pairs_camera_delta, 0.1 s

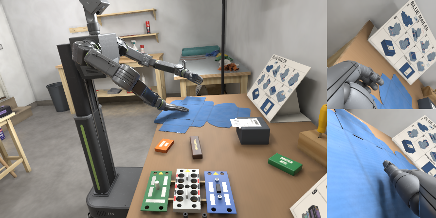R 71 50 1243, 32 85 42, 90 -41 13, 22, tips 47 87 62, 22 116 87, 3 128 86, -14 122 82, -34 104 70. L 224 -208 1396, 7 40 -91, -95 -26 -19, 65, tips 13 -1 105, 18 -78 106, 3 -78 105, -10 -79 102, -23 -79 90. Base. Camera 1360, -10 -92 -38

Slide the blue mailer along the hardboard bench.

R: position x=+1 y=+6 z=+2 rotation rx=-0.1 ry=+0.0 rz=+0.0 grip=+1 thumb thumb_x=+0 thumb_y=+1 thumb_z=+0 index index_x=+1 index_y=+4 index_z=-5 middle middle_x=+0 middle_y=+0 middle_z=+0 ring ring_x=+0 ring_y=+0 ring_z=+0 little little_x=+0 little_y=+0 little_z=+0 | L: position x=+0 y=+0 z=+0 grip=+1 thumb thumb_x=+0 thumb_y=+0 thumb_z=+0 index index_x=+0 index_y=+0 index_z=+0 middle middle_x=+0 middle_y=+0 middle_z=+0 ring ring_x=+0 ring_y=+0 ring_z=+0 little little_x=+0 little_y=-1 little_z=-1 | base forward=+0 left=+0 turn_left=+0.0
